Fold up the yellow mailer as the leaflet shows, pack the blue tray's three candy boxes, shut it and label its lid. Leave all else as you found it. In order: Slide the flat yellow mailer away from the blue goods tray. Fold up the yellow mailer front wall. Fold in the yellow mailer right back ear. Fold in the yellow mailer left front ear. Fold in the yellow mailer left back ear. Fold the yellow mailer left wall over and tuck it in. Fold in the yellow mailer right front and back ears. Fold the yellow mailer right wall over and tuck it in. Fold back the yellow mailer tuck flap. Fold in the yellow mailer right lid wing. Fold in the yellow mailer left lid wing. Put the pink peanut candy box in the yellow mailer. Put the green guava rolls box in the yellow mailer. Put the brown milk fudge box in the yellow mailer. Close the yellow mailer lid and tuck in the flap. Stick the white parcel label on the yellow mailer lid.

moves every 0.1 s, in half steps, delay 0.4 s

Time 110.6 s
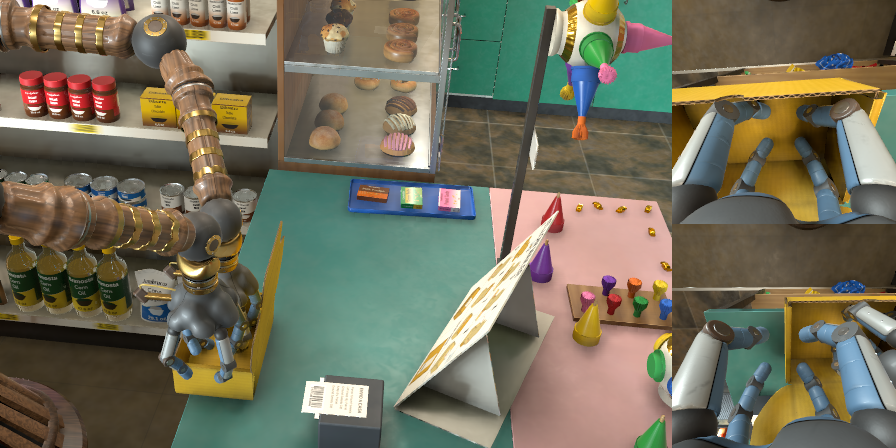C534 R449758523500600503578498563065t500458679i543500678m500542679r458500679e388631459 L453777563500600500442500581057t500538679i540500679m498461679r463500678e414652643

R499516504 Li499501500
Lm506496502
R498514499i501501502 Li498501500
Rm501502502
Lm506498502
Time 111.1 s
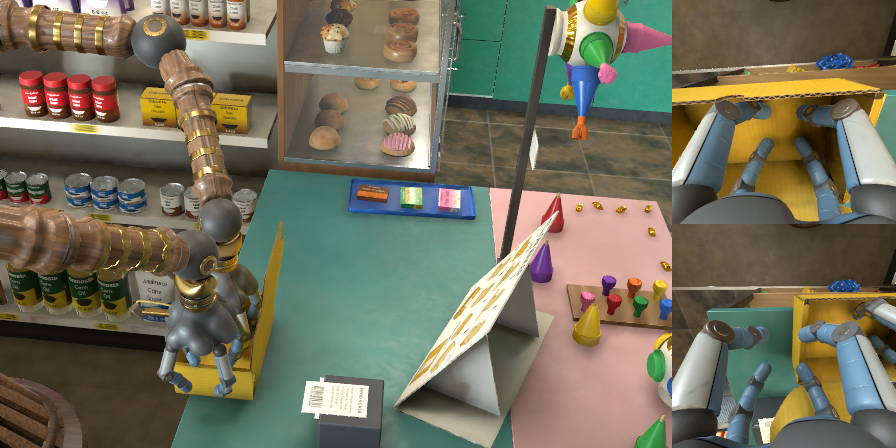C534 R450761518501600508578494562064t500458679i542499678m499541678r458500679e383635453 L453777563500600500442500581058t500538679i539500680m499461680r463500678e414652643

Ri502501502m501502502r501500500
R496490499500500500500t500504500i497501501m501497501r505500500e501490503 Li498500499
R491458496506500499500e484474487 Lm507498501
R484434492521500497500t500504500i495500500m500494500r505500500e453474455
R471434486538500496500t500500501i499500499m500498499r502500499e418508418 Lm506497502
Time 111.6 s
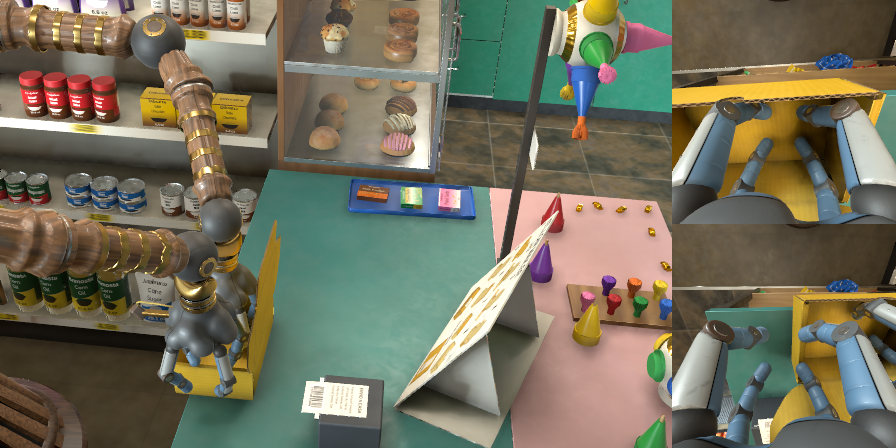C534 R450761518501600509578493562064t500458679i542499678m500541678r458500679e383636452 L453777563500600501442500581058t500538679i538501679m499461679r463500678e414653643

R465438480547500495500t500506498i491500497m500490496r510500496e395548401 Li500499500
R478436476556504498500t500501500i498500500m500498500r502500500e392586409
R496430473567508510500t500506497i491500497m500491497r509500497e407618430
R519426472571512523500t500499501i502500502m500503502r496500502 Lm506499502
R544430473566516534500t500501500i498500500m500498500r502500500 Li501500500
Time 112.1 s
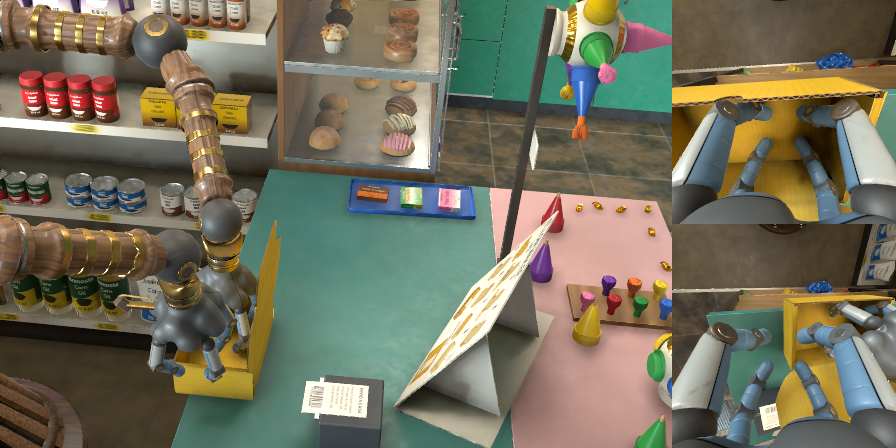C534 R445748516504596529578479559056t500462679i538500678m500537679r464500678e372632442 L453777563500600501442500581057t500538679i537500678m500461679r463500678e414652643

R560436477562518545500t500505499i493500498m500494498r506500498e545596537 Li501500501
R565438485561518549500t500499501i502500501m500503501r497500501e563580553 Lm506499502
R568442491555518548500e568580564
R570454498545514544500e579584580
R573472509533510538500e586574594 Li501500500
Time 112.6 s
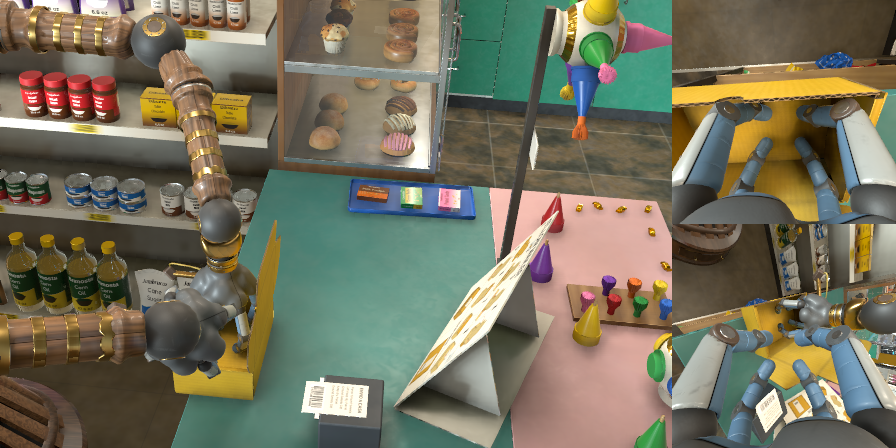C534 R450728510496563578589467531048t500465678i534500678m500532678r468500678e353659427 L453777563501600501442500581057t500538679i537500678m500461679r463500678e414653643

R569496526518506531500e590556604
R559512538507502526500e587538609 Li502499500m506499501
R534524553502500516500e557538585
R512532565501500506500e525544557 Li502499501
R501532565
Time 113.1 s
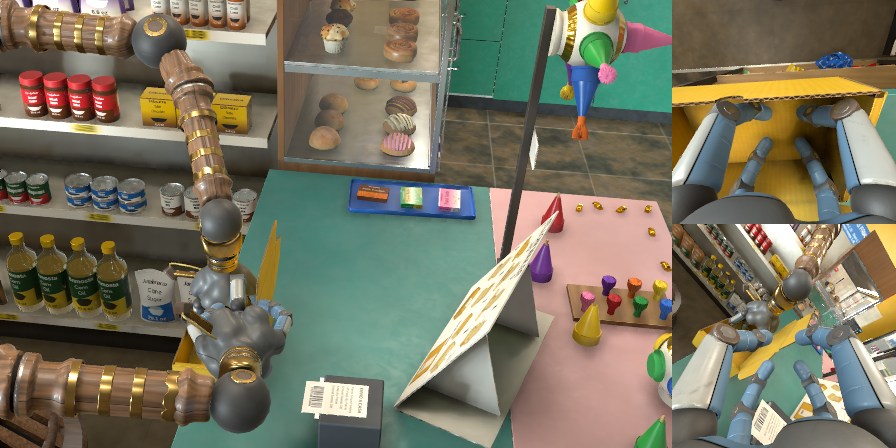C534 R470714509490524597599498511051t500464679i535500679m500535679r465500679e371678445 L454777563501600501442500581056t500538679i537500679m500462679r463500678e414652643

R503532562500502500500 Lm505500502
R519540541501508506500
R536544521501512510500
R544542510502512508500 Lm503498502
R543538507501512506500 Lm502497502
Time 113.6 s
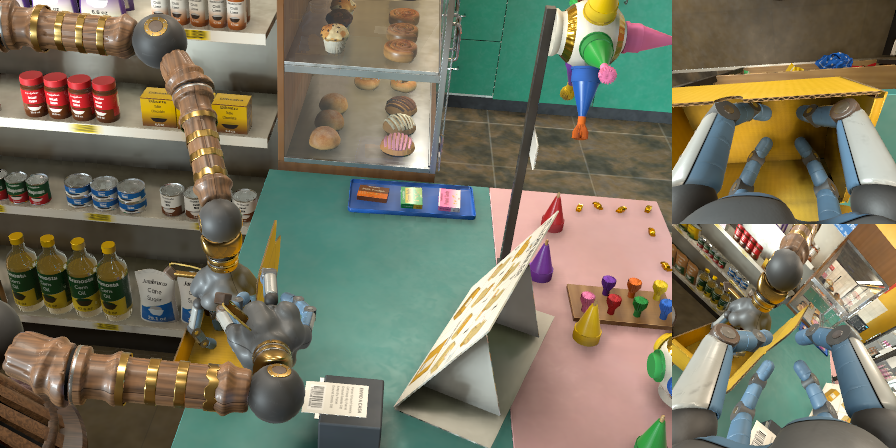C534 R477722524488520597599508511052t500464679i536500679m500535679r465500679e382689462 L453778563501600501442500581056t500538679i537500678m501462679r463500678e414652643

R546536506496516495500 Li503501501m500496502
R554532502493522478500t500502499 Li504501502m500496503
R543522497491518473500 Lm499496503
R516510498490508475500t500505499 Lm499495503
R496502502490504475500t500506498 Li504501502m498495503
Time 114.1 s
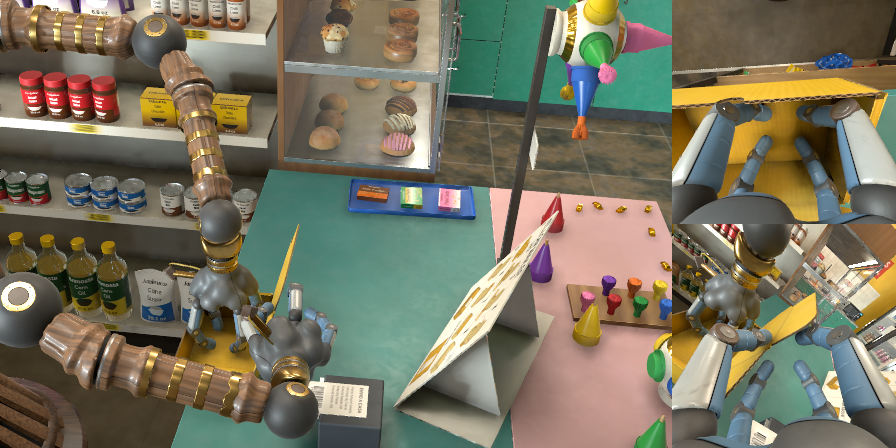C534 R488734528496518598599514501053t500463679i536500679m500535679r465500679e391690478 L453778563500600501442499582054t500538679i537499678m503464678r463500678e414652643

R491500503490502475500t500507498i502495500 Lm498494503
R491500503491502473500t500507498i502494500 Li505501502
R489502502487500465500i502493500 Lm498494503
R482502502483500456500t500507497i503493501 Li506502502m497493503
R475506502485502454500i503493501
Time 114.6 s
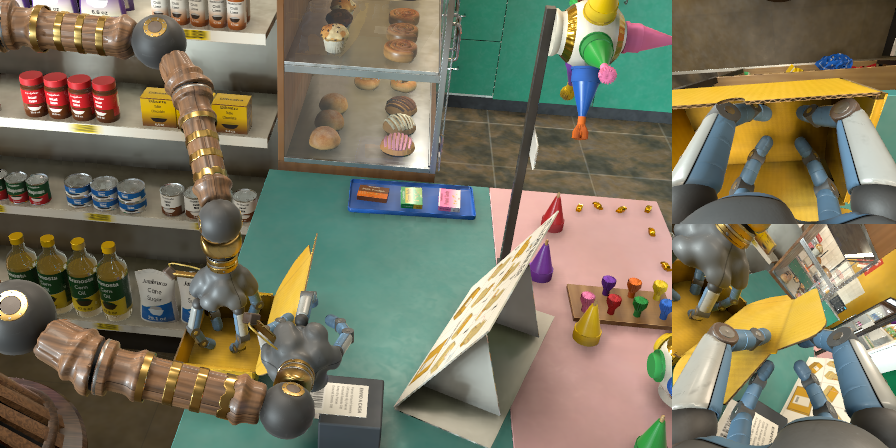C534 R496737527510523597599494492055t500461680i534504678m500535679r465500679e389693476 L453778563500600501442499582054t500538679i537499679m502464679r463500678e414652642

R470512502485502457500i504493501 Lm496492503
R469524504492500483500t500503499i504492501 Li507502502
R465540506504498517500t500501500i504490502e492512502
R465548510510498535500t500499501i501489501 Li507503502m495492503
R465546513510498540500i496484500
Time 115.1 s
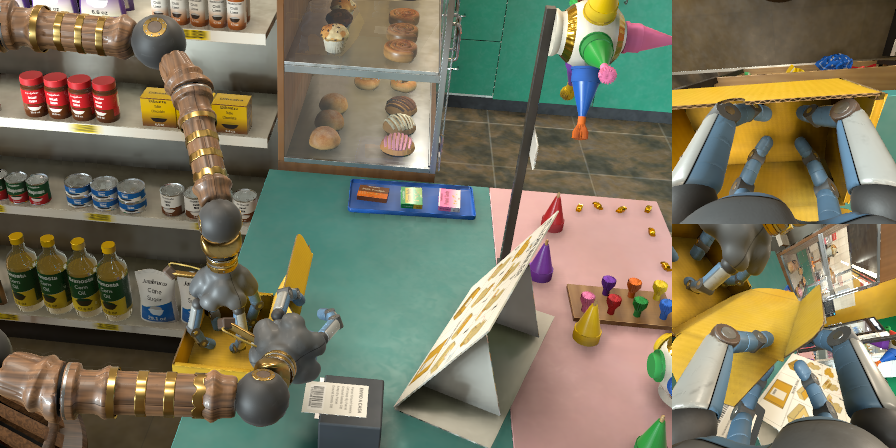C534 R492736527520528594591459493049t500467678i535504678m500535679r465500679e376701463 L453777563500600501442499582054t500538679i536499679m502464679r463500678e414653643

R464542515509496537500t500497501i489483498 Li508503502m495491503
R463540516505496532500t500497501i483486497 Lm494490503
R464528496498494511500t500497501i477485495
R468506458491490480500t500496501i478493494m500503500r497500500e489492481 Li508503503m494490504r499500501
R472490434487488465500t500492500i487494494m500507500r493500500e485482469 Li508503503m494490504
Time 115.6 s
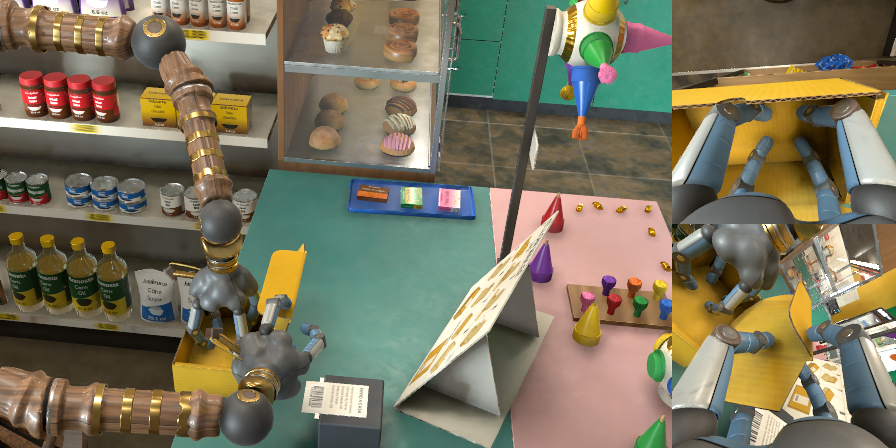C534 R484743527515524596598481490048t500468678i552506682m500535679r465500679e371706461 L453778563499600501442499582054t500538679i536500678m502464678r463500678e414653642

R474486426484490463500i492498494e481482464
R480484425476492463500t500496500i500506498e475478458
R489482421467494459500i508510502e471468450 Lr499500501
R495480420459496457500i509511503
R497482424460500459500i508507503 Lm498492504
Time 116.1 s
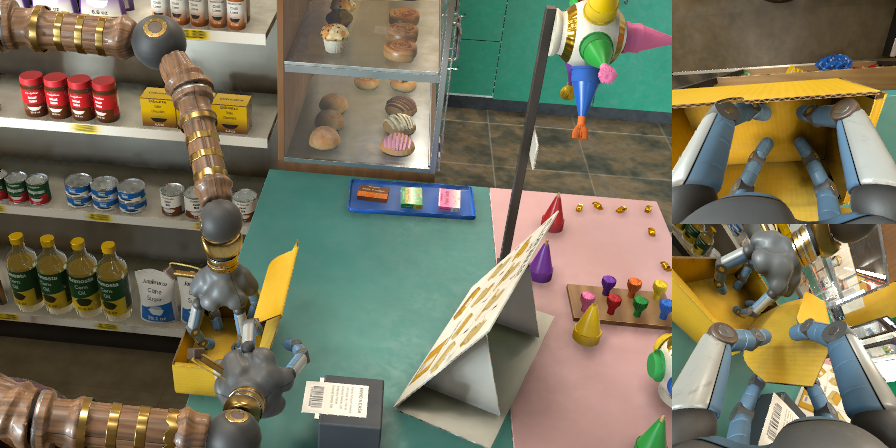C534 R476747518510528596596473498059t500460679i533488677m500539679r461500679e367707458 L453778563500600501442499582056t500538679i538500679m499462678r463500679e414653643

R498486448473500473500
R498494482488500490500 Lm499492504
Lm499493504r499500500
Lm500493504
Li506502502
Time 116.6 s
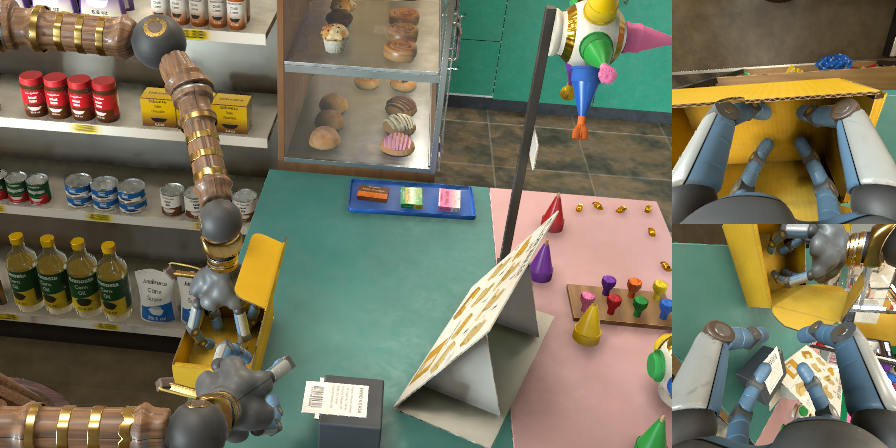C534 R475744496522551583579441515065t500458679i541499678m500542679r458500679e356700443 L453777563500600501442499581057t500538679i538500679m498461679r463500679e414653643

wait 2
Li505501502m500493503r501500500
hold
Lm501493503
Li504501502
Li504500502
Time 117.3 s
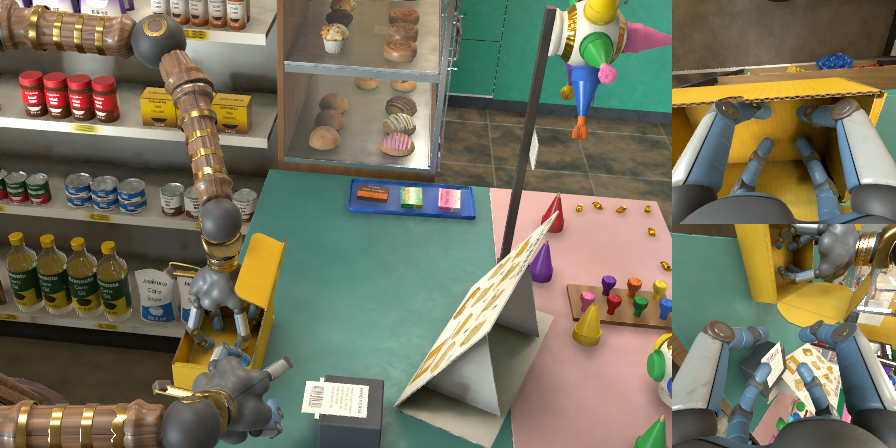C534 R475744495523553582578440517065t500458679i542500679m500542679r458500679e354700442 L453777563500600501442499581056t500538679i539501679m499462679r462500679e414652643

R507500504 Lm502493503
R536510511502500501500
R553518525506500502500 Li503500501
R532514554515500503500e545510544
R495506566519500500500e502532525 Lm503494502
R461498549520502494500e462554507
R442498538523502494500e440564501
R439500542522502503500i504499501e446556503 Li503499501m504492503r499499500
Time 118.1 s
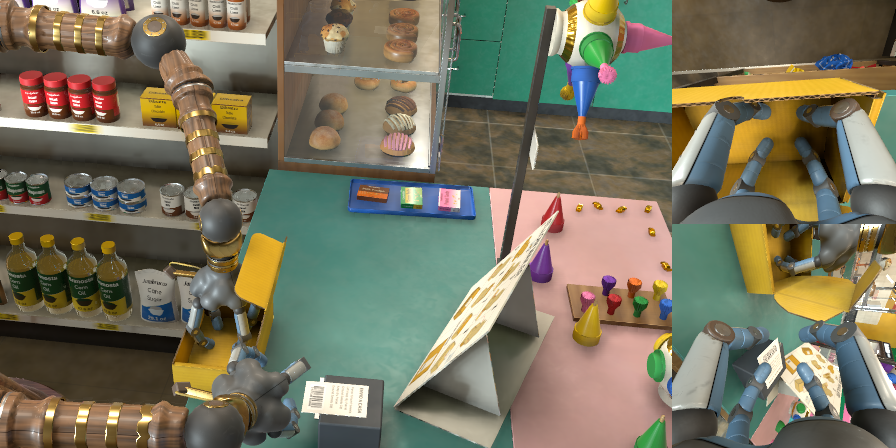C534 R482746499522550584579440515065t500458679i542500679m500542679r458500679e362699447 L453777563500600501442499581057t500538679i539500679m499461679r463500679e414653643

R448500547520502510500i505499501e461544508 Lm505492503
R463498553515502510500e475534512 Li503498501
R480500553511500505500i506499501e489526517
R497500553506500506500i507499502e511512517
R511498553504500505500e523504520 Lm505493503
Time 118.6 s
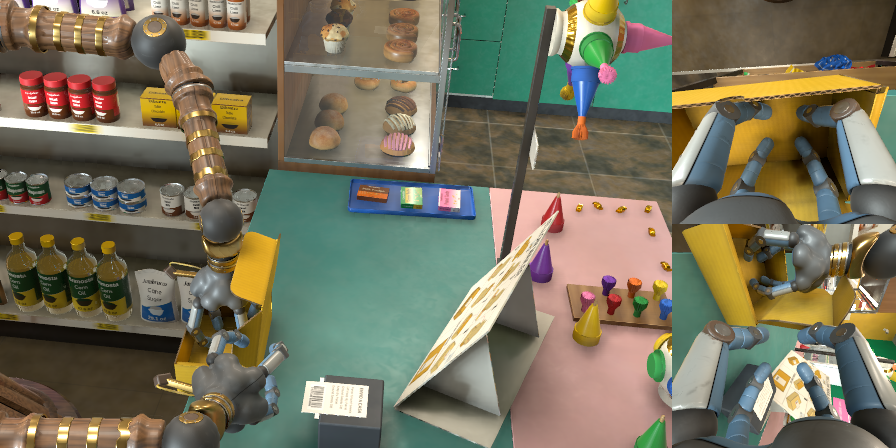C534 R471746511523531592579439501065t500458679i539501678m500542679r458500679e352712449 L453777563500600501442499581056t500538679i538501679m499462679r463500679e414653643

R514498555507500497500e519514529
R512500551509502487500i506500502e510526535 Li502497501
R511498538509502472500e501530534 Li502497502r499500500
R511494524505500463500i503501501
R510492514503500462500i500501501
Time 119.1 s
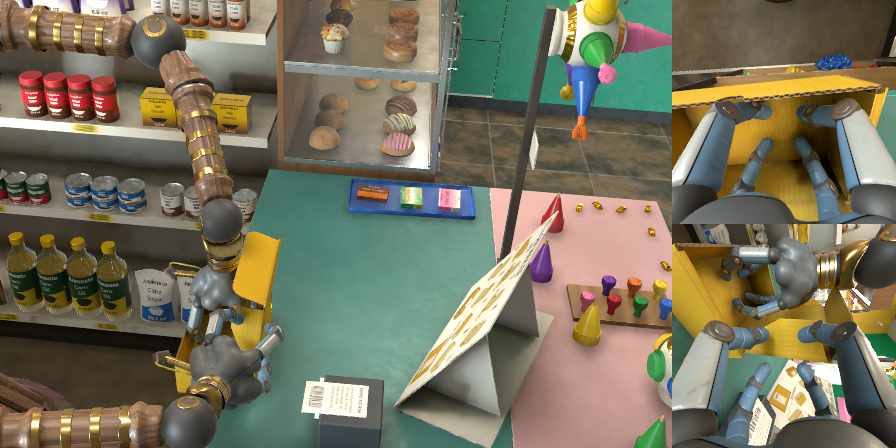C534 R469745525522525594582443495065t500458679i542499678m500542679r458500679e349718453 L453777563500600501442499581056t500538679i538501679m499462678r463500679e414653643

R509492508503500462500i498501500 Lm506493503
R507490507502500461500i496500499 Li502497501
R507490507501502465500 Lr501500500
R505494503501502479500t500503499
R502494501501500491500t500504498 Lm507494503
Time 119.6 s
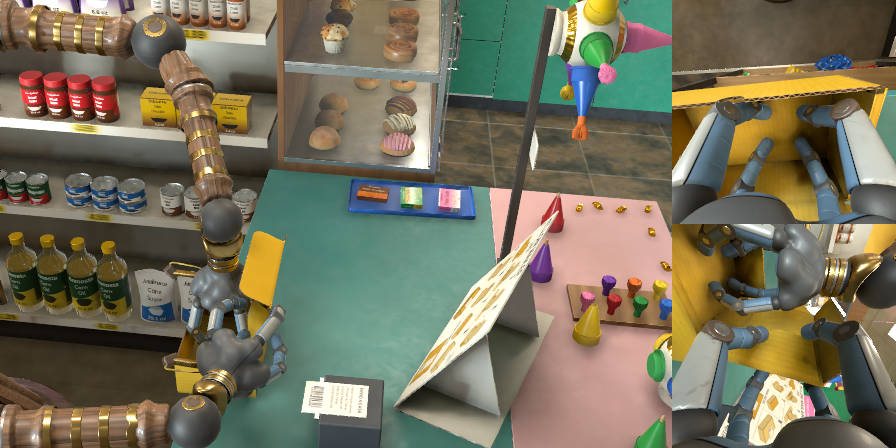C534 R473744533527512596562422492066t500456679i547500680m499542679r458500679e349726461 L453777563499600501442499581056t500538679i538501679m499462679r462500679e414653643

R500496500501500496500t500506498m502500500e508494498
R497498498499502502500 Lm507494504
R489502491495502526500t500503499 Li502496501
R482506476492502545500t500503499i494500498m501495499r504500499
R478508453492502549500t500503499i492500498m500493498r506500498e497460450 Li501497501m507493503
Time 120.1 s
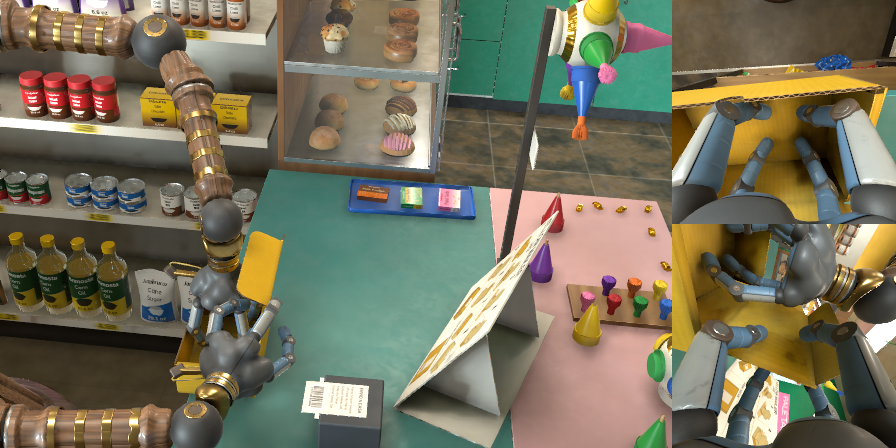C534 R474742534529504596544411491067t500456679i543500679m499542679r458500679e349729466 L453777563499600501442499581056t500538679i538500679m499462679r462500679e414653643

R476506434493500548500t500501499i494500498m500494498e502452446
R473504420493498543500t500498501i503500501m500503501r497500501e506450451
R463504428486496536500t500493502i509500502m500508502r492500502e498450451 L493504500503500499500t500504500i505499501m507488503r496500500
R438504467466492516500e475454443 L493478496499494490500i507500501m507487503
R415508506448486499500m500505500e455452437 L494446491496488481500m506487502r496500500
